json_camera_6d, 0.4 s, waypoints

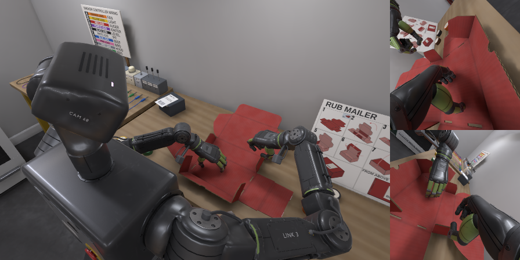R 248 92 935, -1 59 81, -72 -57 41, 10, tips 18 29 106, 18 65 107, 6 43 74, -10 41 66, -21 39 60. L 71 160 1024, 12 62 77, -95 -15 27, 68, tips 15 -7 124, 20 -93 125, 4 -87 125, -12 -88 122, -28 -90 109. Base. Camera 797, -6 -77 -64
{"right": {"position": [0.248, 0.092, 0.935], "rotation": [-0.697, 0.576, -0.428, -0.717, -0.565, 0.407], "gripper": 0.010, "thumb": [0.018, 0.029, 0.106], "index": [0.018, 0.065, 0.107], "middle": [0.006, 0.043, 0.074], "ring": [-0.010, 0.041, 0.066], "little": [-0.021, 0.039, 0.060]}, "left": {"position": [0.071, 0.160, 1.024], "rotation": [-0.286, 0.767, -0.574, -0.950, -0.150, 0.274], "gripper": 0.068, "thumb": [0.015, -0.007, 0.124], "index": [0.020, -0.093, 0.125], "middle": [0.004, -0.087, 0.125], "ring": [-0.012, -0.088, 0.122], "little": [-0.028, -0.090, 0.109]}, "base": [0.000, 0.000, 0.000]}

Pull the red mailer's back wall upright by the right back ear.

{"right": {"position": [0.240, 0.082, 0.929], "rotation": [-0.774, 0.330, -0.540, -0.584, -0.702, 0.409], "gripper": 0.010, "thumb": [0.018, 0.029, 0.106], "index": [0.017, 0.064, 0.107], "middle": [0.006, 0.043, 0.074], "ring": [-0.010, 0.040, 0.066], "little": [-0.021, 0.039, 0.060]}, "left": {"position": [0.067, 0.168, 1.032], "rotation": [-0.287, 0.764, -0.578, -0.954, -0.174, 0.244], "gripper": 0.067, "thumb": [0.015, -0.007, 0.124], "index": [0.021, -0.089, 0.126], "middle": [0.004, -0.087, 0.125], "ring": [-0.012, -0.088, 0.122], "little": [-0.028, -0.090, 0.109]}, "base": [0.000, 0.000, 0.000]}
